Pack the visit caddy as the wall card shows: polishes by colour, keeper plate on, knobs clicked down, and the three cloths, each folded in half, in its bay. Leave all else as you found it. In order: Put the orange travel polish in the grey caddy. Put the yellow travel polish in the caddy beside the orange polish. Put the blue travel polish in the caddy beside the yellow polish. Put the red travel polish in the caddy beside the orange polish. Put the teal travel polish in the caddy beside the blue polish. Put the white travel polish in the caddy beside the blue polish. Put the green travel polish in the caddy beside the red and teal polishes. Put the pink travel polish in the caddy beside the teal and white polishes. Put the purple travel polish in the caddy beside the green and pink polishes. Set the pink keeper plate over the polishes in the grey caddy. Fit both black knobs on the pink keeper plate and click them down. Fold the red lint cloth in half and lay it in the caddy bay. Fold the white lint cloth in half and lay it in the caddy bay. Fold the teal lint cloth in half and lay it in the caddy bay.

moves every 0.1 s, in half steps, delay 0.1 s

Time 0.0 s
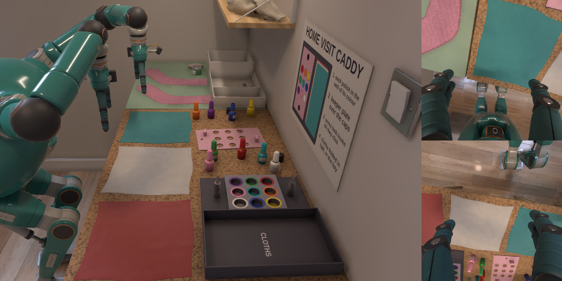C531 R426616472500600499473501596126t500425646i512574647m488574647e413585404 L439620549499600500526500404126t500575645i512426647m488426647e397575609

hold
B501499499
B503495497
B506490495
B509485492
B512480490
B515475488
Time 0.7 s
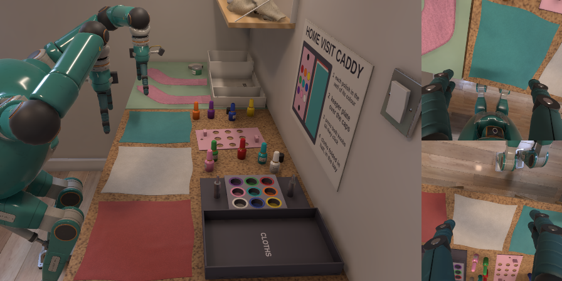C531 R430616465500600499475501597126t500425646i512574647m488574647e415585397 L445620542500600500524500403126t500575645i512426647m488426647e404575602

B517472486
B519469483
B520466482
B521464481
B522463481
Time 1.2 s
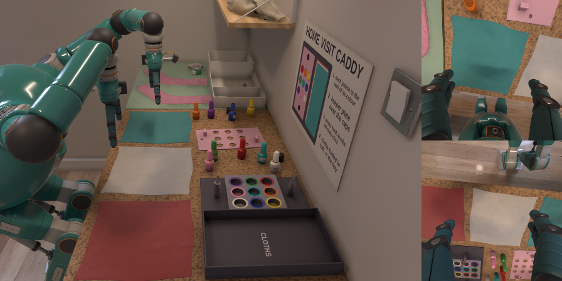C531 R440616447500600499481501598126t500425646i512574647m488574647e422585378 L459620523499600500519500402126t500575645i512426647m488426647e424575583

B523462481
B523462481
B522463480
B520465481
B519467483
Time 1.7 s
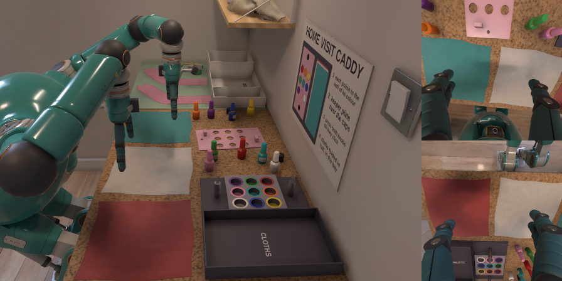C531 R452616422500600499488501599126t500425646i512574647m488574647e429585355 L477621496499600500512500401126t500575645i512426647m488426647e445575559

B518470485
B516474486
B513478488
B511482491
B508487493
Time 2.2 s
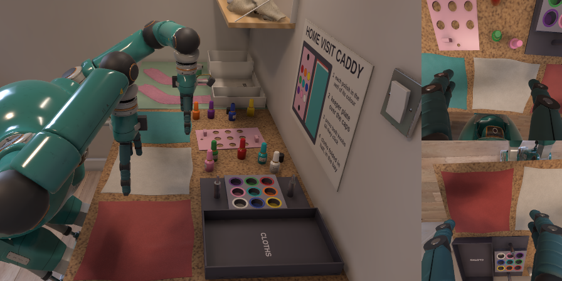C531 R459616403500600499493501600126t500425646i512574647m488574647e432585339 L488620475499600500506500400126t500575645i512426647m488426647e459575543

B505492496
hold
hold
hold
hold
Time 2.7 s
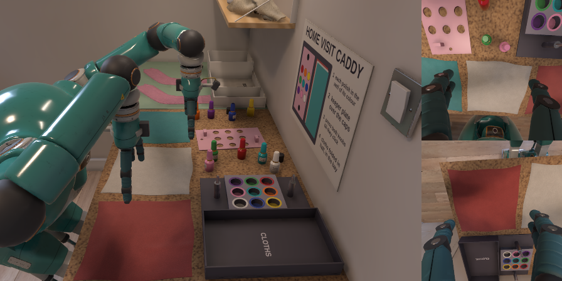C531 R460616400500600499494501600126t500425646i512574647m488574647e433585337 L489620473499600500506500400126t500575645i512426647m488426647e461575540

hold
L500498500
R498490501e506500500 L498490501e506506500
R498474501e511492502 L497474499e510506498
R500460500e514484503 L499460498e511498496
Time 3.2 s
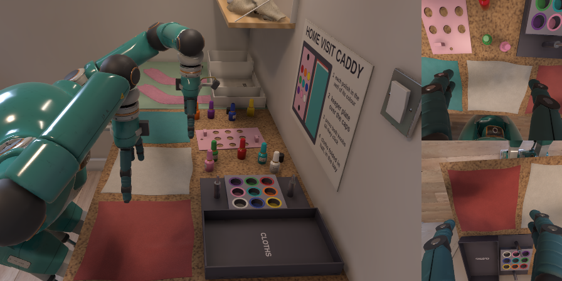C531 R460614400500600499494501600126t500425646i512574647m488574647e434584337 L489618473500600500506500400126t500575645i512426647m488426647e462575540

R500450500e517480506 L500450500e508488493
R500454500499500498500e515478505 L500454500e504482494
R500462500e510476503 L500460500e502480495
R500462500500500500500e510474503 L500460500e502476495
R500458500e510472505 L500458500e500474496
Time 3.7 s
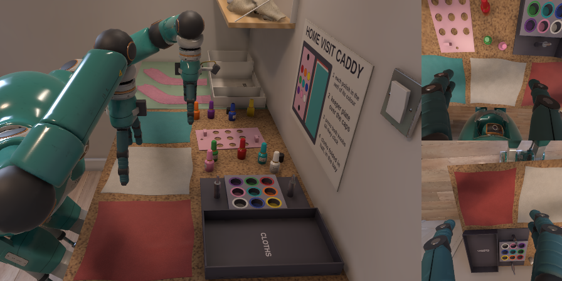C531 R460603400501600499494501600126t500425646i512574647m488574647e438578338 L489606472500600500506500400126t500575645i512426647m488426647e463570538

R500456500e508468505 L500458500e500472496
R500456500e501462504 L500458500e500472494
R502462499e496462501 L502464499e502476493
R502476499e493464498 L502478499e503486497
R503492501501500502500e495480498 Le504498499
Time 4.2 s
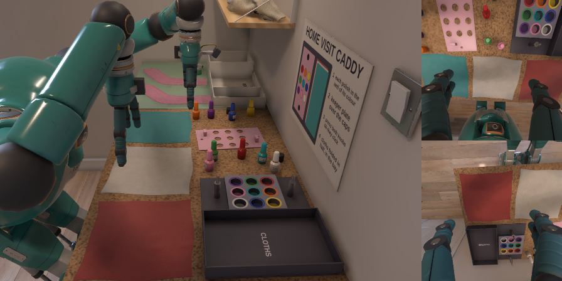C531 R460592400501600499494501600126t500425646i512574647m488574647e438569339 L489596472500600500506500400126t500575645i512426647m488426647e463564537

hold
L500504500
hold
hold
R500500500
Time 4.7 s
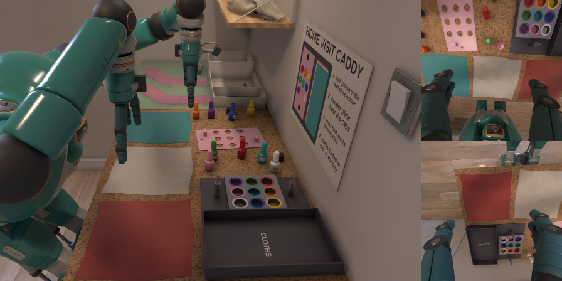C531 R460591400500600500494500600126t500425646i512574647m488574647e438568339 L489596473499600500506500400126t500575645i512426647m488426647e463565537

L500500500
Re495490498 Le501496502
R500502500e492482495 L500502500e500490504
Re486478492 Le498486505
Re484474493 Le498484505
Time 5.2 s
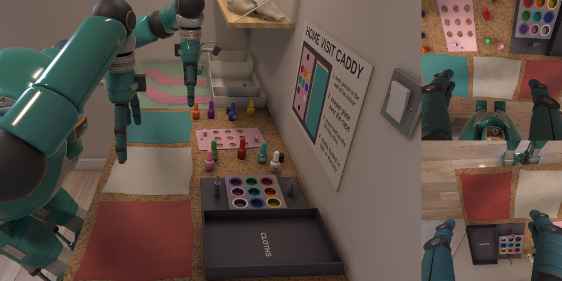C531 R460592400500600500494500600126t500425646i512574647m488574647e436565338 L489596472500600500506500400126t500575645i512426647m488426647e463563537

Re484470493 Le496482506
R500500500500500500500e482464492 L502500499e494476507
Re480462493 Le493476505
R502502499e480460493 Le491472505
Re483462494 Le489472504
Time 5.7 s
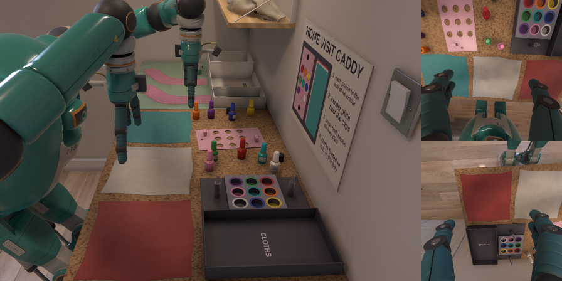C531 R460592400500600499494500600126t500425646i512574647m488574647e431556336 L490596472499600500506500400126t500575645i512426647m488426647e462557539

Re483460496 Le488472502
R500500500e484464498 Le488474502
Re487470499 L501500502e489476500
R500498500e489474500 Le489480500
R500496500499500498500e491478499 L500494500e489482498
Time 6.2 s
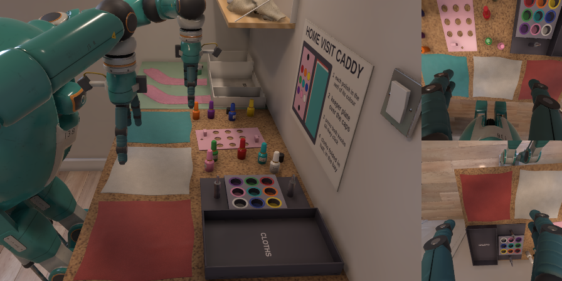C531 R460592400500600500494500600126t500425646i512574647m488574647e428547335 L490596473499600500506500400126t500575645i512426647m488426647e458550539

Re496486500 Le493488498
R500498500
hold
hold
hold
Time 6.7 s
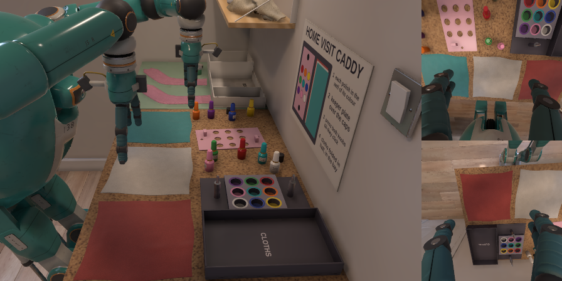C531 R460592400500600499494501600126t500425646i512574647m488574647e427545335 L490596473499600500506500400126t500575645i512426647m488426647e458548539

hold
L499498503500498500500t500497500i500503500m500503500
L498498505500494500500t500489500i500511500m500511500
L495500508500488500500t500488500i500512500m500512500
L492502514500482500500t500489500i500511500m500511500
